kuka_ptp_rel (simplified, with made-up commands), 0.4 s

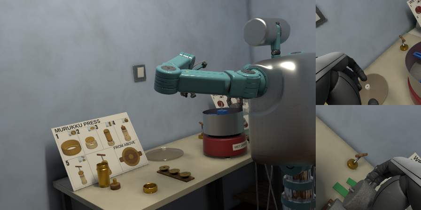R joints 118 62 -111 128 59 -69 75, 484 -253 214, 0 0 -100, 100 -5 0, 52, tips 15 11 124, 24 78 125, 7 78 125. L joints 115 61 -86 127 86 -67 60, 449 161 325, -7 -25 -97, -97 25 0, 25, tips 16 -19 106, 16 -75 108, 6 -43 74. Torso joints 283. Base. Camera -634 1283 528, 76 -64 -14, -65 -75 -10

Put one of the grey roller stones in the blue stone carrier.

R: PTP_REL {A1 6.28, A2 -11.37, A3 6.70, A4 1.48, A5 10.52, A6 -8.25, A7 6.99}
R: GRIP(37.0)
L: GRIP(24.9)
